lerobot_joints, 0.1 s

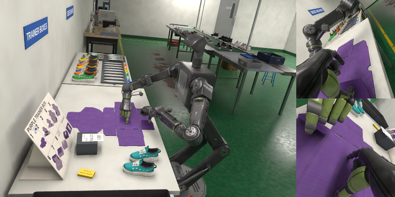R joints 53 30 -66 93 79 -60 -34, 451 -15 10, 1 5 -100, 11 99 5, 80, tips 15 -21 117, 15 105 124, 6 43 74, -10 40 66, -22 39 59. L joints 29 53 -59 129 63 -34 -13, 321 32 49, 11 -39 -92, -28 87 -40, 41, tips 14 -8 117, 15 -85 117, 6 -44 74, -10 -40 66, -21 -39 60. Torso joints 395. Base. Camera 637 1528 839, -19 -90 -39, -98 15 12
{"right_j1.pos": 53.0, "right_j2.pos": 29.8, "right_j3.pos": -66.3, "right_j4.pos": 92.9, "right_j5.pos": 79.1, "right_j6.pos": -59.7, "right_j7.pos": -33.7, "right_grip.pos": 84, "right_thumb_x.pos": 14.7, "right_thumb_y.pos": -21.3, "right_thumb_z.pos": 117.2, "right_index_x.pos": 15.4, "right_index_y.pos": 105.0, "right_index_z.pos": 123.8, "right_middle_x.pos": 6.1, "right_middle_y.pos": 43.2, "right_middle_z.pos": 74.3, "right_ring_x.pos": -10.0, "right_ring_y.pos": 40.0, "right_ring_z.pos": 66.1, "right_little_x.pos": -21.6, "right_little_y.pos": 38.6, "right_little_z.pos": 59.4, "left_j1.pos": 28.6, "left_j2.pos": 52.6, "left_j3.pos": -58.5, "left_j4.pos": 129.3, "left_j5.pos": 63.1, "left_j6.pos": -34.5, "left_j7.pos": -13.0, "left_grip.pos": 42, "left_thumb_x.pos": 13.9, "left_thumb_y.pos": -8.3, "left_thumb_z.pos": 116.6, "left_index_x.pos": 15.0, "left_index_y.pos": -84.6, "left_index_z.pos": 116.5, "left_middle_x.pos": 6.1, "left_middle_y.pos": -43.5, "left_middle_z.pos": 74.4, "left_ring_x.pos": -9.9, "left_ring_y.pos": -40.1, "left_ring_z.pos": 65.9, "left_little_x.pos": -21.3, "left_little_y.pos": -39.0, "left_little_z.pos": 59.5, "t1.pos": 394.8, "forward.pos": 0.0, "left.pos": 0.0, "turn_left.pos": 0.0}

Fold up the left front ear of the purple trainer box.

{"right_j1.pos": 52.2, "right_j2.pos": 29.4, "right_j3.pos": -67.6, "right_j4.pos": 91.5, "right_j5.pos": 77.9, "right_j6.pos": -59.8, "right_j7.pos": -33.7, "right_grip.pos": 68, "right_thumb_x.pos": 18.0, "right_thumb_y.pos": -16.3, "right_thumb_z.pos": 119.4, "right_index_x.pos": 17.1, "right_index_y.pos": 90.9, "right_index_z.pos": 127.7, "right_middle_x.pos": 6.1, "right_middle_y.pos": 43.2, "right_middle_z.pos": 74.2, "right_ring_x.pos": -9.9, "right_ring_y.pos": 39.7, "right_ring_z.pos": 66.2, "right_little_x.pos": -21.4, "right_little_y.pos": 38.5, "right_little_z.pos": 59.4, "left_j1.pos": 27.1, "left_j2.pos": 50.5, "left_j3.pos": -59.9, "left_j4.pos": 126.8, "left_j5.pos": 61.0, "left_j6.pos": -33.0, "left_j7.pos": -14.1, "left_grip.pos": 41, "left_thumb_x.pos": 15.5, "left_thumb_y.pos": -9.6, "left_thumb_z.pos": 116.1, "left_index_x.pos": 15.0, "left_index_y.pos": -84.6, "left_index_z.pos": 116.6, "left_middle_x.pos": 6.1, "left_middle_y.pos": -43.6, "left_middle_z.pos": 74.6, "left_ring_x.pos": -10.1, "left_ring_y.pos": -40.2, "left_ring_z.pos": 66.2, "left_little_x.pos": -21.0, "left_little_y.pos": -39.1, "left_little_z.pos": 59.9, "t1.pos": 394.3, "forward.pos": -0.2, "left.pos": 0.0, "turn_left.pos": 0.0}
